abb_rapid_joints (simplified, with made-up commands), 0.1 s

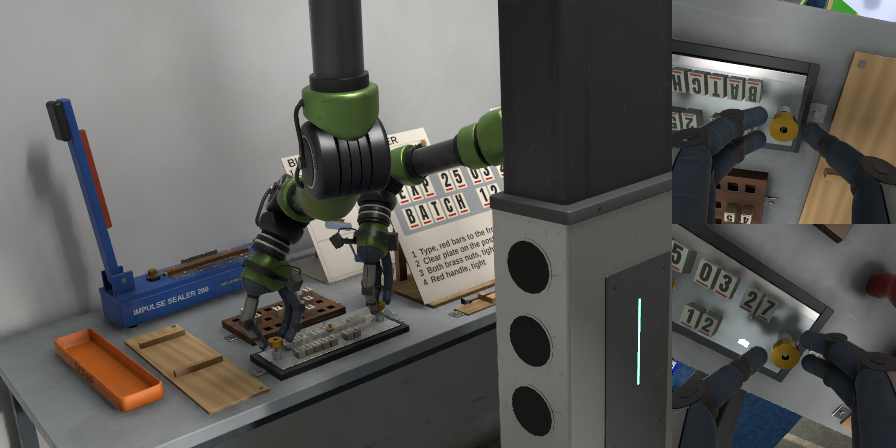R joints -19 4 69 38 -87 65, 404 -39 49, 2 0 -100, 60 -80 1, 28, tips 0 -23 146, 12 22 147, -12 22 147. L joints -18 -2 77 -36 -90 -63, 405 184 50, 1 -1 -100, -6 100 -1, 29, tips 0 24 146, 12 -22 146, -12 -22 146. Torso joints 841. Base. Camera -720 778 605, 80 -53 -28, -57 -82 -9
T_ROB_R: MoveAbsJ [-19.1,4.1,69.0,37.6,-87.0,65.4], v10, fine, tool0;
T_ROB_R: g_MoveTo 28.0;
T_ROB_R: Set_thumb [0.0,-23.0,145.6];
T_ROB_R: Set_index [11.5,22.0,146.6];
T_ROB_R: Set_middle [-11.5,22.2,146.9];
T_ROB_L: MoveAbsJ [-18.0,-2.4,76.6,-36.4,-90.3,-63.0], v10, fine, tool0;
T_ROB_L: g_MoveTo 28.8;
T_ROB_L: Set_thumb [0.0,23.6,145.6];
T_ROB_L: Set_index [11.5,-22.2,146.4];
T_ROB_L: Set_middle [-11.5,-22.3,146.4];
Set_torso [841.1];
Set_base [0.0,0.0,0.0];

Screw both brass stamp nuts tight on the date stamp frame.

T_ROB_R: MoveAbsJ [-22.8,10.9,60.5,23.4,-103.6,35.4], v600, fine, tool0;
T_ROB_R: g_MoveTo 28.7;
T_ROB_R: Set_thumb [0.0,-23.0,145.9];
T_ROB_R: Set_index [11.5,21.4,146.5];
T_ROB_R: Set_middle [-11.5,22.1,146.8];
T_ROB_L: MoveAbsJ [-13.5,3.8,69.7,-21.9,-107.0,-33.4], v600, fine, tool0;
T_ROB_L: g_MoveTo 29.0;
T_ROB_L: Set_thumb [0.0,23.4,145.6];
T_ROB_L: Set_index [11.5,-22.7,146.3];
T_ROB_L: Set_middle [-11.5,-22.4,146.3];
Set_base [0.1,0.0,0.0];
